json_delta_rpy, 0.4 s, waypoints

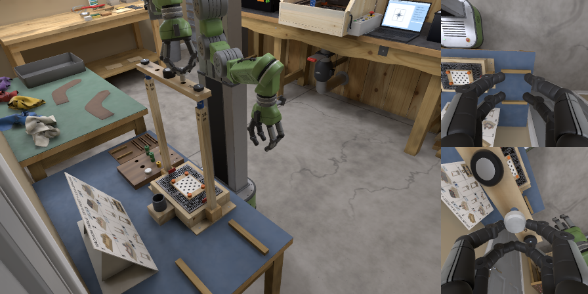R 380 406 1296, 9 19 -98, -89 45 0, 28, tips 18 -21 146, 18 24 146, -18 5 141, -18 -5 141. L 241 632 1060, 0 0 -100, 0 100 0, 30, tips 18 23 147, 18 -23 147, -18 -23 147, -18 23 146. Base. Camera 872 1175 1663, -50 -62 -60, -75 66 -6

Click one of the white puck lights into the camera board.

{"right": {"position": {"x": 0.5, "y": -1.8, "z": -5.6}, "grip": 0.10, "thumb": {"thumb_x": 1.0, "thumb_y": 31.0, "thumb_z": -15.0}, "index": {"index_x": -3.0, "index_y": -46.0, "index_z": -27.0}, "middle": {"middle_x": 0.0, "middle_y": -25.0, "middle_z": -17.0}, "ring": {"ring_x": 0.0, "ring_y": 25.6, "ring_z": -16.6}}, "left": {"position": {"x": -0.1, "y": 0.0, "z": 0.0}, "thumb": {"thumb_x": 0.0, "thumb_y": -0.3, "thumb_z": -0.2}, "index": {"index_x": 0.0, "index_y": 0.5, "index_z": -0.1}, "middle": {"middle_x": 0.0, "middle_y": -0.1, "middle_z": 0.0}, "ring": {"ring_x": 0.0, "ring_y": 0.1, "ring_z": -0.1}}}
